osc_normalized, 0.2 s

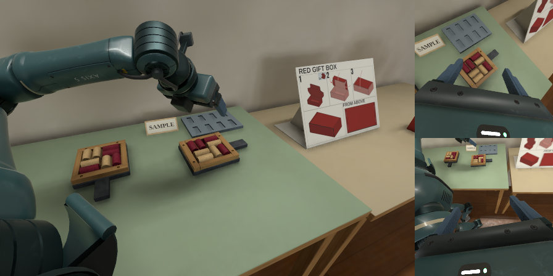R 249 -283 1215, 35 70 -62, 92 -37 10, 110. L 460 305 1043, 69 9 -72, 13 -99 0, 90. Base. Head 34 34. Camera 102 50 1247, 68 47 -56, 57 -82 0

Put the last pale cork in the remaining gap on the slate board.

done
